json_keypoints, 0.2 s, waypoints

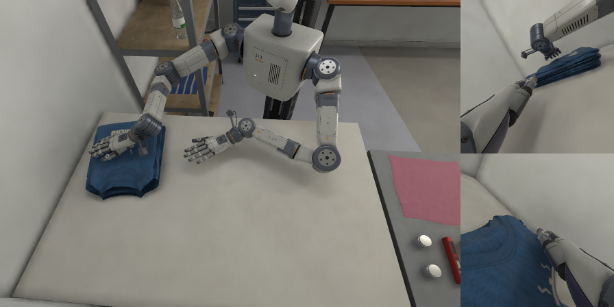R 758 -317 837, 25 -23 -94, 68 -65 34, 30, tips 55 104 74, 27 143 97, 4 154 102, -17 145 97, -40 123 85. L 531 -60 805, 41 -40 -82, -78 30 -54, 29, tips 55 -104 75, 27 -141 100, 5 -153 102, -18 -144 97, -40 -122 85. Base. Camera 891 364 1641, -43 -33 -84, -58 81 -2
{"right": {"points": [728.3, -289.4, 949.5, 741.2, -301.3, 828.2, 775.0, -333.4, 845.1], "thumb": [55.1, 103.9, 74.3], "index": [26.7, 143.3, 97.0], "middle": [4.3, 153.5, 101.9], "ring": [-17.4, 145.2, 97.2], "little": [-40.1, 123.1, 85.3]}, "left": {"points": [481.6, -11.7, 903.3, 511.9, -52.2, 791.8, 550.1, -67.0, 818.1], "thumb": [55.0, -103.7, 74.6], "index": [26.6, -141.4, 99.7], "middle": [4.6, -153.3, 102.0], "ring": [-18.2, -144.3, 97.4], "little": [-40.4, -122.5, 84.9]}, "base": [0.0, 0.0, 0.000]}

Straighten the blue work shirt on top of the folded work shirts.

{"right": {"points": [728.5, -289.6, 937.8, 741.0, -301.2, 816.5, 774.6, -333.3, 833.1], "thumb": [55.1, 103.8, 74.3], "index": [26.6, 142.6, 97.3], "middle": [4.4, 153.2, 102.7], "ring": [-17.3, 145.2, 97.2], "little": [-40.2, 122.3, 84.8]}, "left": {"points": [481.6, -11.8, 903.3, 511.9, -52.3, 791.8, 550.1, -67.1, 818.2], "thumb": [54.6, -103.9, 74.7], "index": [26.9, -144.4, 95.4], "middle": [4.6, -152.8, 102.7], "ring": [-18.1, -144.4, 97.4]}}
